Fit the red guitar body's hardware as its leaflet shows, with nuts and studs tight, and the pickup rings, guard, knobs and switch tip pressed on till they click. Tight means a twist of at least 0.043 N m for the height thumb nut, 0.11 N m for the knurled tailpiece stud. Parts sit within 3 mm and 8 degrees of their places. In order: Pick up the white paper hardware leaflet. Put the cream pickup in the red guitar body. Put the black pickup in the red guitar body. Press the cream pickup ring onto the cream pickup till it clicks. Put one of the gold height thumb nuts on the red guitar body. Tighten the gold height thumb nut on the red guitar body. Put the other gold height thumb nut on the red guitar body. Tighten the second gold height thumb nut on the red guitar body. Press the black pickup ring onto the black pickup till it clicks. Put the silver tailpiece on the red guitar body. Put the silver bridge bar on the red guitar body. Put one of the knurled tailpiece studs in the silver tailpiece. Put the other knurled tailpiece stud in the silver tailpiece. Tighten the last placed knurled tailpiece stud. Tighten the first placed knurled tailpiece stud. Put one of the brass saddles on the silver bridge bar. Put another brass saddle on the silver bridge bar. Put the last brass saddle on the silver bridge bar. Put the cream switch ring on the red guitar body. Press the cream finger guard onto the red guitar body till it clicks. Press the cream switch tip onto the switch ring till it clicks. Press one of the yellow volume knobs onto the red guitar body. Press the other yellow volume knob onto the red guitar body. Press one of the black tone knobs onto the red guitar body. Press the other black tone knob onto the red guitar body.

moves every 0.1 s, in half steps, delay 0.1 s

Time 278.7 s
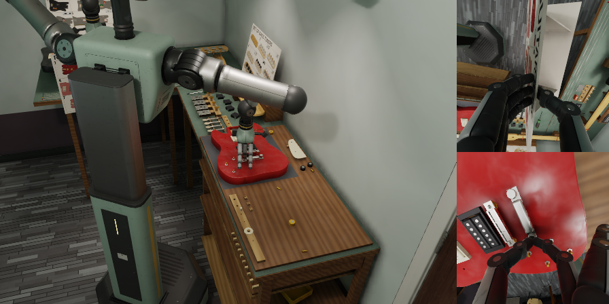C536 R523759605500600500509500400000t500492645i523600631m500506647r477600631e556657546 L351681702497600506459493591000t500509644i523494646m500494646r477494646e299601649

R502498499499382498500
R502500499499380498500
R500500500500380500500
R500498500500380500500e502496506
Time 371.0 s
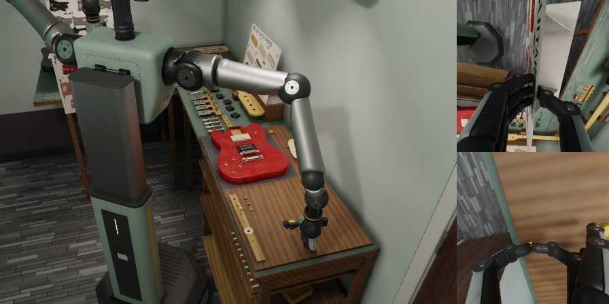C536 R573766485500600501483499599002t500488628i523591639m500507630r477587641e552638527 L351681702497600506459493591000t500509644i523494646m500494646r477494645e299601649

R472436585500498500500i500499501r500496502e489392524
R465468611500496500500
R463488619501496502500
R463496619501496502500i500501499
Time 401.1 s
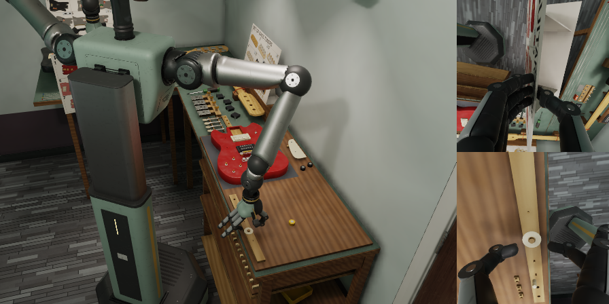C536 R524771506500600500403500474044t500468629i523602630m500530631r477602629e553633530 L351681702497600506459493591000t500509644i523494646m500494646r477494646e299601649

R499516498
R499514498
R498510497
hold
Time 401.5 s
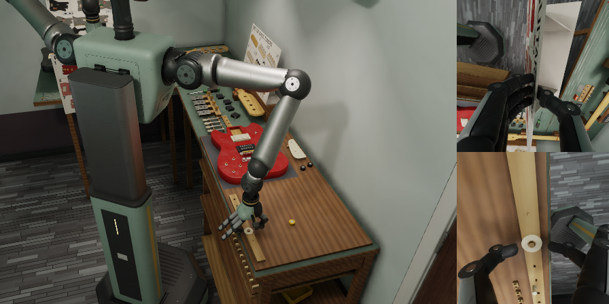C536 R524774506500600500403500474044t500468629i523602630m500530631r477602629e553636529 L351681702497600506459493591000t500509644i523494646m500494646r477494646e299601649

hold
hold
Rt500505500m500496500
Rt500506500m500495500
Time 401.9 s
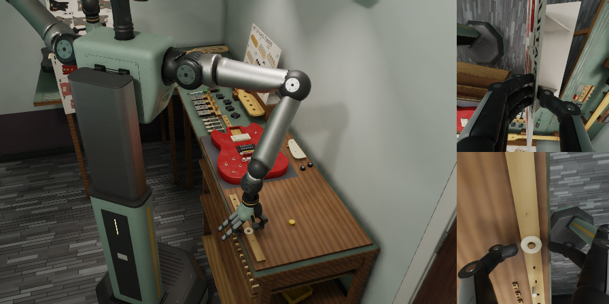C536 R524774506500600500403500474044t500468629i523602630m500530631r477602629e553636529 L351681702497600506459493591000t500509644i523494646m500494646r477494646e299601649

Rt500506500m500495500
Rt500504500m500495500
Rt500503500m500495500
Rm500495500
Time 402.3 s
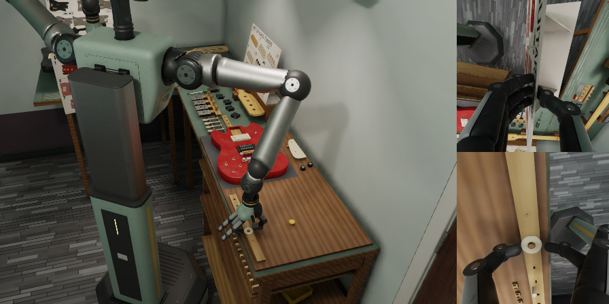C536 R524774506500600500403500474032t500474629i523602630m500524631r477602629e553636529 L351681702497600506459493591000t500509644i523494646m500494646r477494646e299601649

Rt500503500m500495500
Rt500503500m500495500
Rt500499499m500498499
Rt500501498i500499501m500495497r500498502
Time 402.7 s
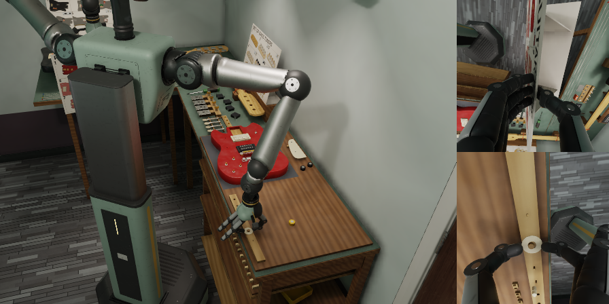C536 R524774506500600500403500474027t500475630i523602630m500520632r477603629e553636529 L351681702497600506459493591000t500509644i523494646m500494646r477494646e299601649

Rt500502498i500495504m500494497r500494505
Rt500504498i500493506r500494505
Ri500493505r500494505
Ri500494505r500494505
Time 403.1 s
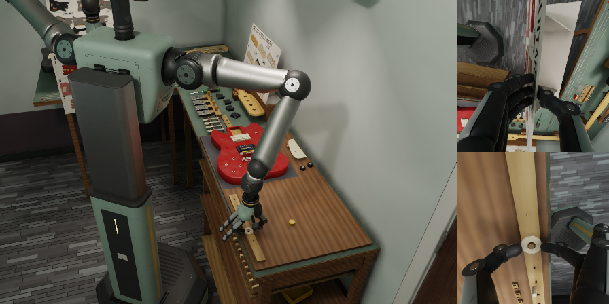C536 R524774506500600500403500474027t500475629i523597634m500519631r477597634e553636529 L351681702497600506459493591000t500509644i523494646m500494646r477494646e299601649

Ri500495503m500494498r500494505
R499498498i500495503r500496503
R499494498
R499488498i500495503
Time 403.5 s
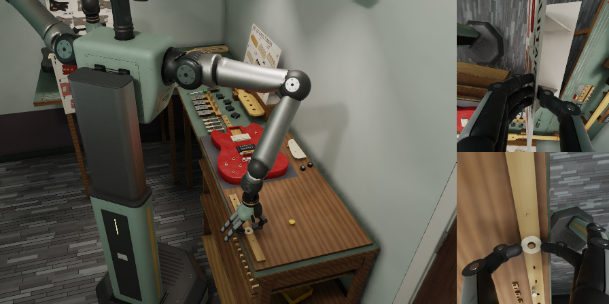C536 R524774506500600500403500474027t500475629i523589639m500519631r477592638e553636529 L351681702497600506459493591000t500509644i523494646m500494646r477494646e299601649

R499484498i500495503
R499478498
R503458508
R507426522i500498501
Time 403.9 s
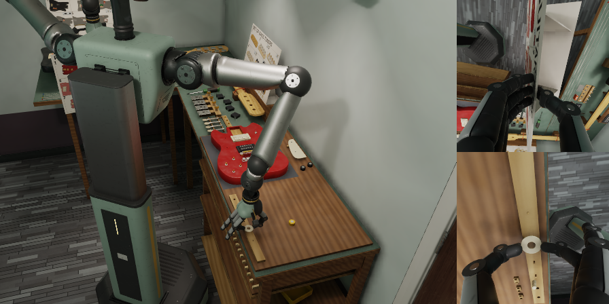C536 R524770506500600499403500474027t500475629i523585642m500519631r477591638e553633530 L351681702497600506459493591000t500509644i523494646m500494646r477494646e299601649

R515428548503484501500
R526456581503454501500
R535484604500436500500
R541494614500434500500
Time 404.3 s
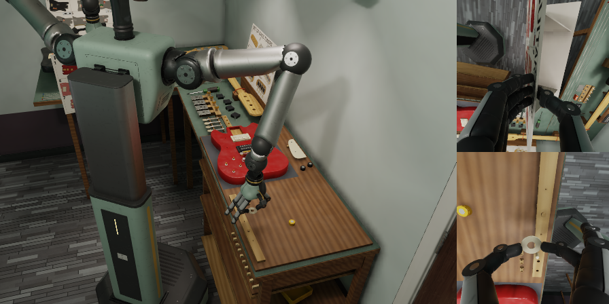C536 R528758519500600500411500454027t500475629i523583643m500519631r477591638e551617534 L351681702497600506459493591000t500509644i523494646m500494646r477494646e299601649

R542498616500440500500
R540500612500442500500
R536498617502442499500
R528498620502442499500e505518497
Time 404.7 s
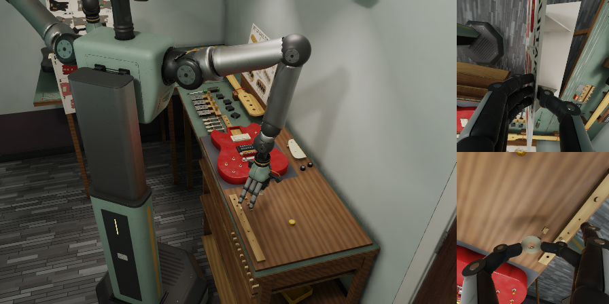C536 R537758545500600500440500420027t500475629i523583643m500519631r477591638e551611537 L351681702497600506459493591000t500509644i523494646m500494646r477494646e299601649

R517498621500442500500e511534498
R510498625500440500500
R504498619499440498500
R502498620501442497500
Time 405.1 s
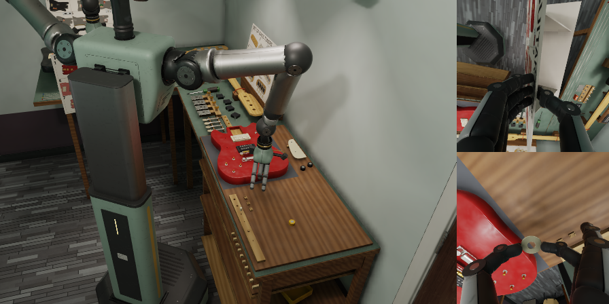C536 R540758572500600500481500402027t500475629i523583643m500519631r477591638e553617537 L351681702497600506459493591000t500509644i523494646m500494646r477494646e299601649

R502498620502442499500
R503498622500442500500
R502498620499444498500
R502498620499444498500e489666553
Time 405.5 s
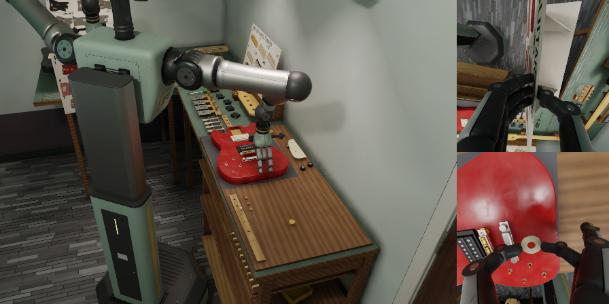C536 R540758599500600501524501403027t500475629i523583643m500519631r477591639e556641538 L351681702497600506459493591000t500509644i523494646m500494646r477494646e299601649

R501498614499444498500e484638578
R500498605499450498500e487592590
R497500595499454498500e495544594
R499498597501454497500e500512603
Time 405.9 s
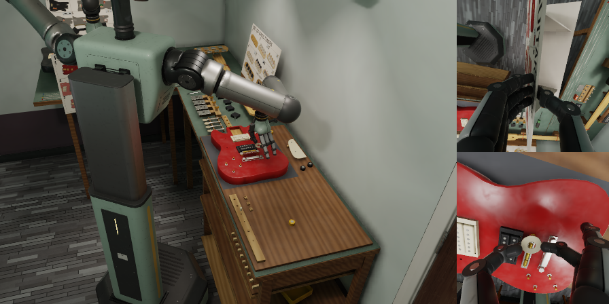C536 R540758621499600500557500418027t500475629i523583643m500519631r477591639e553670552 L351681702497600506459493591000t500509644i523494646m500494646r477494646e299601649

R499498604502452499500e498502606
R498500606500444500500e491498611
R497500605500436500500e486490610
R498508592502448499500e484484596
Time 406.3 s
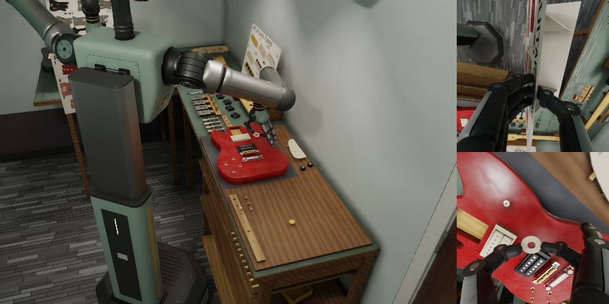C536 R540758646500600500586500450027t500475629i523583643m500519631r477591639e552671574 L351681702497600506459493591000t500509644i523494646m500494646r477494646e299601649

R499522568502474499500e484486575
R500524536e487494546
R499510510e495496518
hold
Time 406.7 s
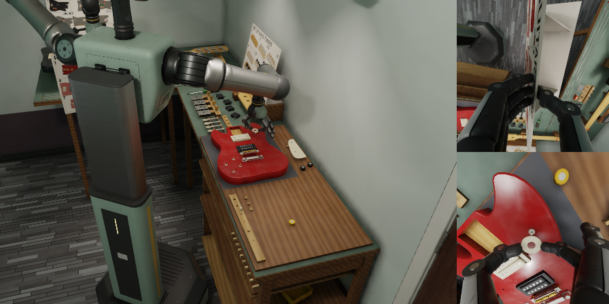C536 R540762660500600500594500466027t500475629i523583643m500519631r477591639e549668590 L351681703497600506459493591000t500509644i523494646m500494646r477494646e298601649

hold
hold
hold
R502500499
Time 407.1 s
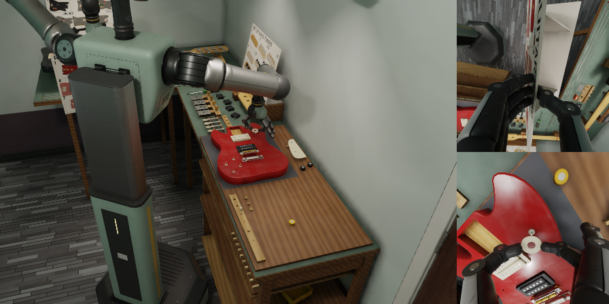C536 R540762659500600500594500466027t500475629i523583643m500519631r477591639e549668590 L351681702497600506459493591000t500509644i523494646m500494646r477494646e298601649

R502500503
R503502505
R503502508e497494517
R503502508e497492517
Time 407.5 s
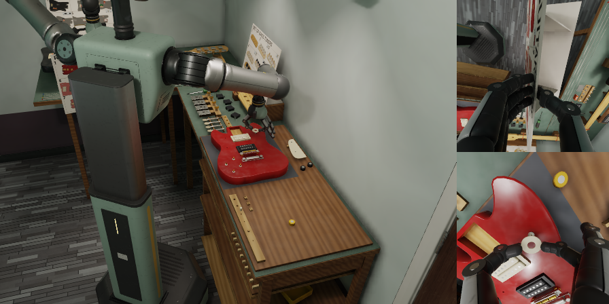C536 R541762660500600500594500466027t500475629i523583643m500519631r477591639e549668591 L351681702497600506459493591000t500509644i523494646m500494646r477494646e298601649

R503500508e495496515
R503504505e495496515
R501506502e498494511
R502506499e498496508
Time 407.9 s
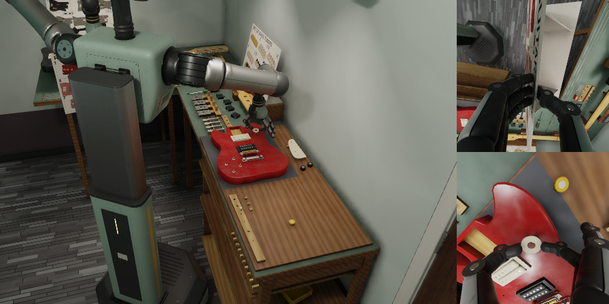C536 R542763663500600500594500466027t500475629i523583643m500519631r477591639e548666593 L351681702497600506459493591000t500509644i523494646m500494646r477494646e298601649

R499508496e497498507
R499510496e497498509
R499510498
R499510498
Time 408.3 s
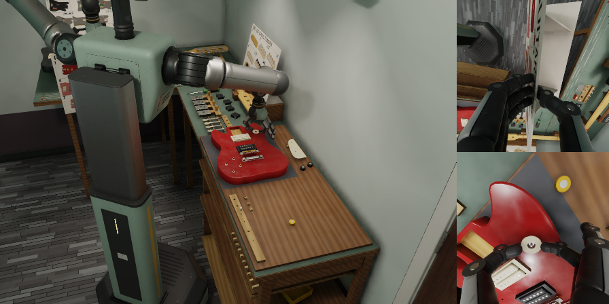C536 R542766662500600500594500466027t500475629i523583643m500519631r477591639e548665594 L351681702497600506459493591000t500509644i523494646m500494646r477494646e298601649

R499508498
hold
R501502497
hold
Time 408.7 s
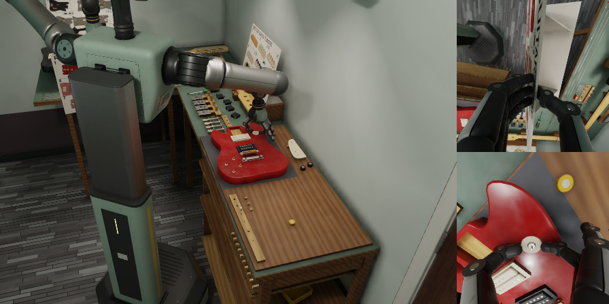C536 R542767662500600501594500466027t500475629i523583643m500519631r477591639e548666595 L351681702497600506459493591000t500509644i523494646m500494646r477494646e298601649

hold
hold
hold
Rt500502499m500496498
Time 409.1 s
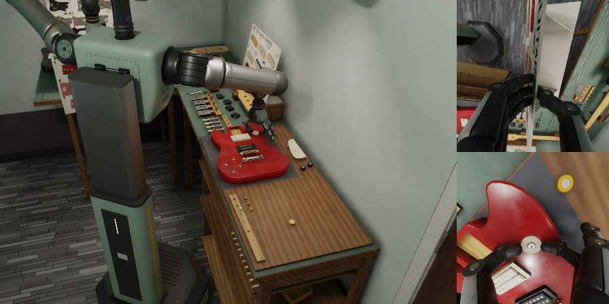C536 R542767662501600501594500466027t500475629i523583643m500519631r477591639e548666595 L350681702497600506459493591000t500509644i523494646m500494646r477494646e298601649

Rt500501500m500499500
Rt500499500m500501500
hold
Rt500498500m500502500
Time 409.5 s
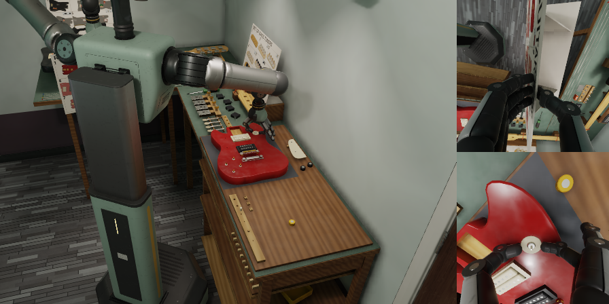C536 R542767662501600501594500466028t500474629i523583643m500519631r477591639e548666595 L351681702497600506459493591000t500509644i523494646m500494646r477494646e298601649

Rt500498500m500503500
R499498498t500494500m500506500
Rt500494500m500506500
hold
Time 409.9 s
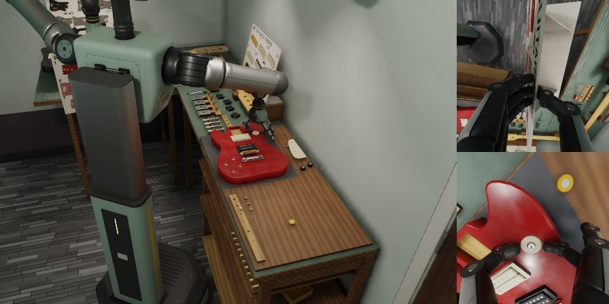C536 R542767662500600500594500466035t500471629i523583643m500523630r477591639e548666595 L351681702497600506459493591000t500509644i523494646m500494646r477494646e298601649

Rt500498500m500501500
R501496497t500497501i500517489m500501500r500508494
R501488497t500501500i500519486r500511491
R501478497t500503500e504480507
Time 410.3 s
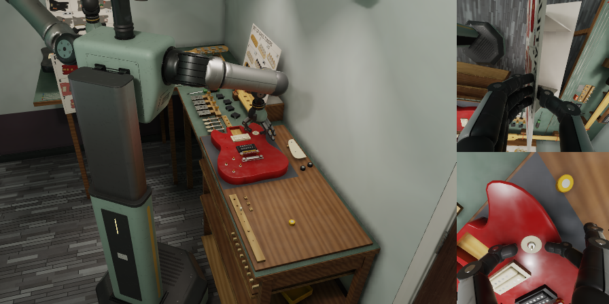C536 R542767662500600500594500466041t500467629i523592638m500526630r477595636e548666595 L351681702497600506459493591000t500509644i523494646m500494646r477494646e298601649

R499468498t500503500i500507494r500506495e507470507
R499456498t500504500e508470502
R499442496e510462501
R499446496e509456506
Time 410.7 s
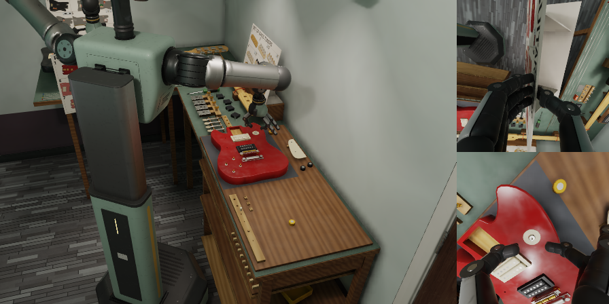C536 R542759663501600501594500465038t500471629i523603629m500526630r477602630e550661594 L351681702497600506459493591000t500509644i523494646m500494646r477494646e298601649

R501470497
hold
hold
hold
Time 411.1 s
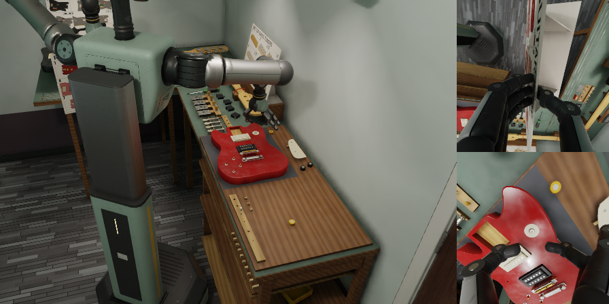C536 R542754662500600501594500466037t500472629i523603629m500526630r477603629e551655594 L350681702497600506459493591000t500509644i523494646m500494646r477494646e299601649

Rt500499502i500499501m500501502r500499501
Rt500494507i500493506m500510509r500493505
Rt500474517i500485511m500527516r500488509
Rt500462515i500480513m500540514r500482512
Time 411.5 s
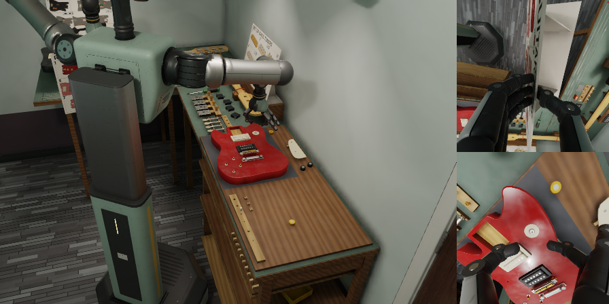C536 R542754662500600501594500466047t500468634i523599632m500533637r477598633e551655594 L351681702497600506459493591000t500509644i523494646m500494646r477494646e299601649

Rt500462508i500484510m500535506r500478512
Ri500485508r500484508
Rm500508499r500490505
Rt500496499r500496502
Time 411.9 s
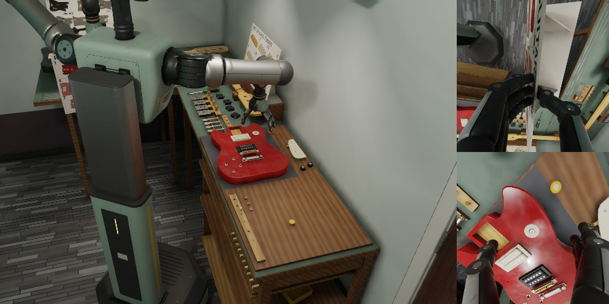C536 R542754662500600501594500466125t500429646i523581644m500572647r477578645e551655594 L351681702497600506459493591000t500509644i523494646m500494646r477494646e298601649

Rt500497499i500497501
R506492494499506498500t500501499i500495500m500497500r500496500
R518484488499522498500t500506500i500493500m500493500r500493500
R525484486502544499500t500509500i500491500m500490500r500491500
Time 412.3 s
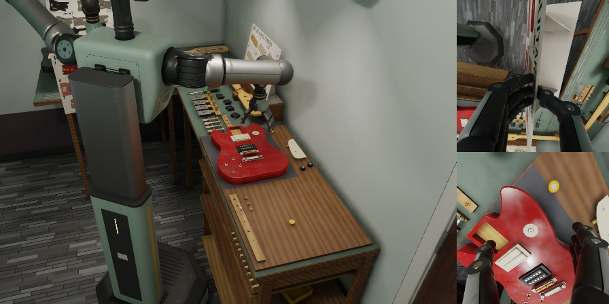C536 R542753662501600500592499462126t500427645i523571647m500572647r477571647e551655594 L351681702497600506459493591000t500509644i523494646m500494646r477494646e298601649

R522492486500566500500t500510500i500490500m500490500r500491500
R518500488500580500500t500509499i500490499m500490499r500490499
R518502491500586500500t500507499i500490499m500490499r500490499e500498500
R520504487500586500500t500506500i500490500m500490500r500490500e502494499
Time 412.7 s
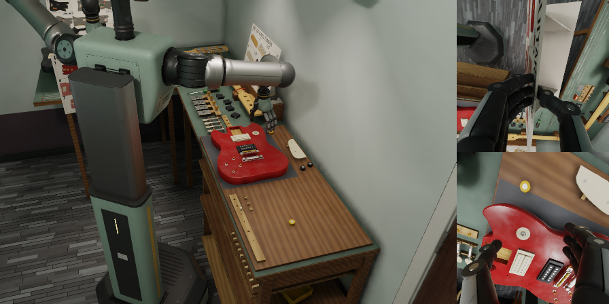C536 R547752660501600500562499422103t500438645i523558647m500558647r477558647e552655591 L351681702497600506459493591000t500509644i523494646m500494646r477494646e298602649

R523504487500586500500t500506500i500490500m500490500r500490500
R523504485500586500500t500507500i500489500m500489500r500489500
R525504484500586500500t500508500i500488500m500488500r500489500
R525506484500588500500t500509500i500488500m500488500r500489500
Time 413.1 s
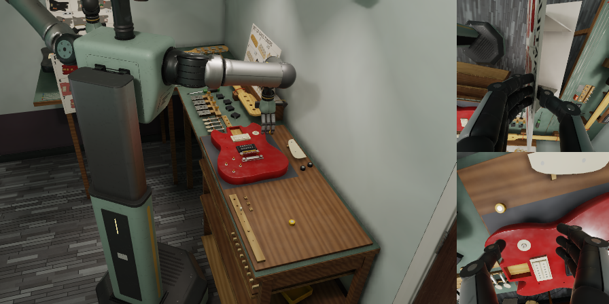C536 R552753657501600499503499400084t500445645i523546646m500546647r477546647e553655589 L351681702497600506459493591000t500509644i523494646m500494646r477494646e298601649

R526506485500588500500t500510500i500488500m500488500r500488500
R526506485500586500500t500510499i500495500m500495500r500490500
R525506484500586500500t500510499i500495500m500495500r500495500
R525506484500584500500t500509500i500496500m500496500r500497500
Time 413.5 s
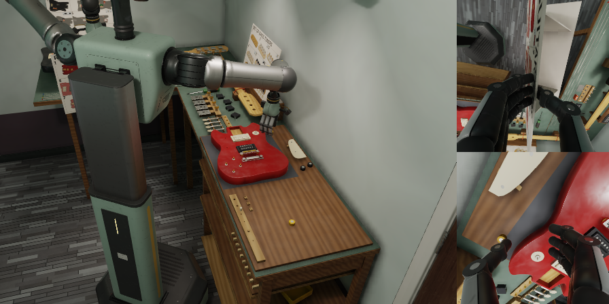C536 R558755654500600499441499419062t500455645i523535647m500535647r477533647e553658587 L351681702497600506459493591000t500509644i523494646m500494646r477494646e298601649

R525504484500586500500t500510500
R533506481500578500500t500502500i500499500m500499500r500498500
R551512472500564500500t500504499i500496499m500496499r500496499
R571518463501544502500t500502500i500499500m500499500r500499500
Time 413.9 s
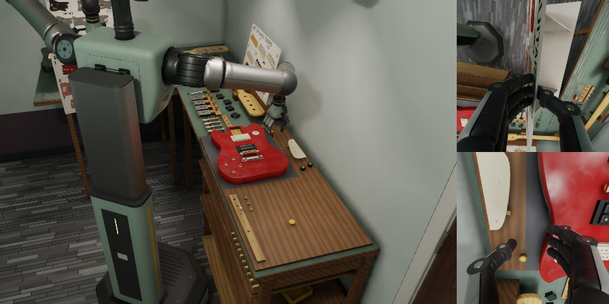C536 R563756651499600499408499461051t500463645i523531647m500531647r477532647e554660584 L351681702497600506459493591000t500509644i523494646m500494646r477494646e298601649

R590526451t500501500
R590530451500506500500t500504500i500499500m500499500r500499500
R570532461t500501500i500501500m500501500r500501500
R546528475r500501500
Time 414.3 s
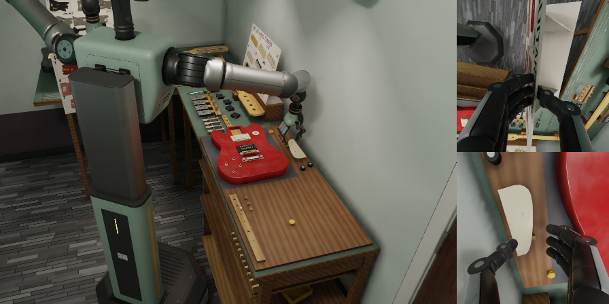C536 R581761643498600499402498481048t500465645i523530646m500530647r477530647e554661581 L351681702497600506459493591000t500509644i523494646m500494646r477494646e298601649

R518512488t500502500
hold
hold
hold
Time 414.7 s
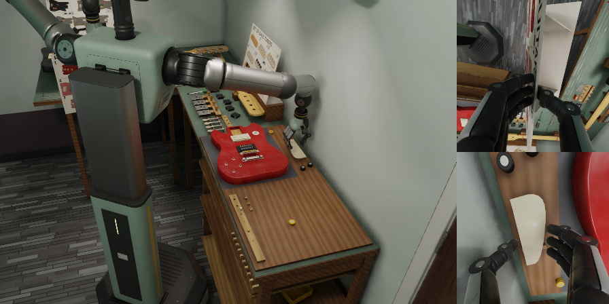C536 R587765639499600499402499481047t500467645i523531646m500531646r477531646e553662582 L351681702497600506459493591000t500509644i523494646m500494646r477494646e299601649

hold
R499506498
R500514500
R498518501501498502500
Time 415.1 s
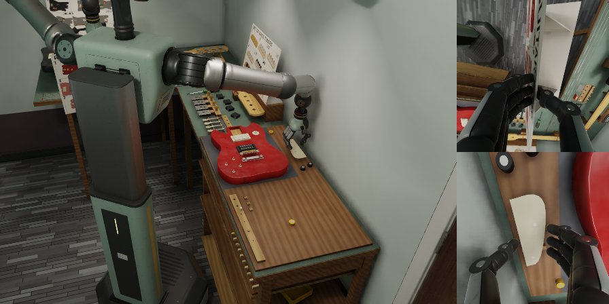C536 R587766639499600499402499481046t500467645i523531646m500531646r477531646e553663583 L351681702497600506459493591000t500509644i523494646m500494646r477494646e299601649

R497516499
R498512497
R498508497
hold
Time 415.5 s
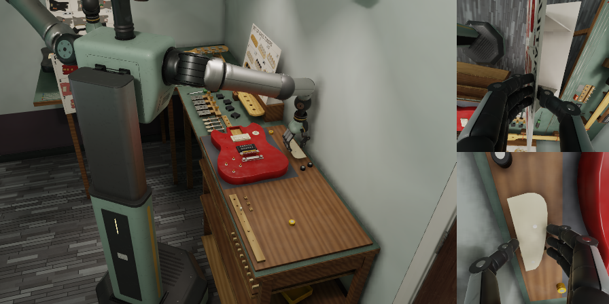C536 R587770640498600500402498480046t500467645i523531646m500531646r477531646e552665584 L351681702497600506459493591000t500509644i523494646m500494646r477494646e299601649

hold
hold
R499500498
hold
